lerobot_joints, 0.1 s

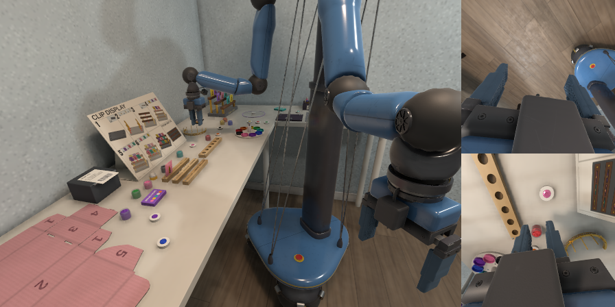R joints 9 0 109 -1 -109 -59, 423 -275 121, 0 -1 -100, 76 -65 1, 26. L joints 64 27 77 0 -104 -64, 307 677 146, 0 0 -100, 0 -100 0, 94. Torso joints 773. Base. Camera 626 856 473, -28 -86 -43, -94 34 -7
{"right_j1.pos": 9.3, "right_j2.pos": -0.2, "right_j3.pos": 109.5, "right_j4.pos": -0.8, "right_j5.pos": -109.3, "right_j6.pos": -59.1, "right_grip.pos": 28, "left_j1.pos": 63.7, "left_j2.pos": 26.8, "left_j3.pos": 76.9, "left_j4.pos": 0.0, "left_j5.pos": -103.7, "left_j6.pos": -63.8, "left_grip.pos": 100, "t1.pos": 772.9, "forward.pos": 0.0, "left.pos": 0.0, "turn_left.pos": 0.0}

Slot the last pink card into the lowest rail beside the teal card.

{"right_j1.pos": 2.4, "right_j2.pos": 3.9, "right_j3.pos": 104.1, "right_j4.pos": -0.1, "right_j5.pos": -108.2, "right_j6.pos": -52.5, "right_grip.pos": 28, "left_j1.pos": 63.8, "left_j2.pos": 26.9, "left_j3.pos": 76.9, "left_j4.pos": 0.0, "left_j5.pos": -103.7, "left_j6.pos": -63.8, "left_grip.pos": 100, "t1.pos": 772.9, "forward.pos": -0.1, "left.pos": 0.0, "turn_left.pos": 0.0}
